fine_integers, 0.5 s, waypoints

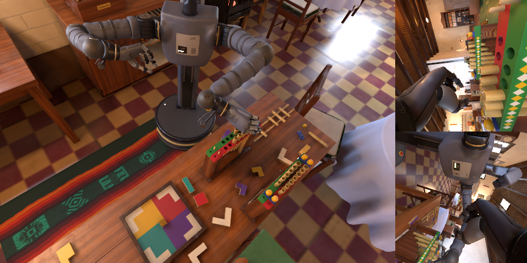R 418 -122 1121, 31 84 -44, -93 35 2, 14, tips 15 27 124, 15 67 125, 6 43 74, -10 40 66, -21 39 60. L 621 318 1064, -25 86 -45, -88 -40 -27, 17, tips 15 -24 124, 15 -69 125, 6 -44 74, -10 -40 66, -22 -39 59. Base. Camera 1093 72 1730, -53 3 -84, -7 99 8
41779,-12196,112084,-11918,17520,7684,1374,1460,2651,12387,1512,6722,12518,622,4329,7399,-974,4023,6612,-2140,3921,5970,62097,31844,106401,-19267,10264,9411,1694,1497,-2443,12414,1527,-6906,12504,625,-4369,7410,-983,-4024,6616,-2175,-3943,5929,0,0,0

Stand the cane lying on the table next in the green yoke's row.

41798,-12163,112094,-11915,17522,7681,1385,1470,2631,12389,1499,6684,12510,614,4351,7416,-985,4004,6591,-2107,3851,5896,56369,43471,104704,-23525,5012,5965,1685,1510,-2424,12417,1514,-6924,12501,618,-4344,7379,-993,-4049,6561,-2156,-3959,5930,4,0,2
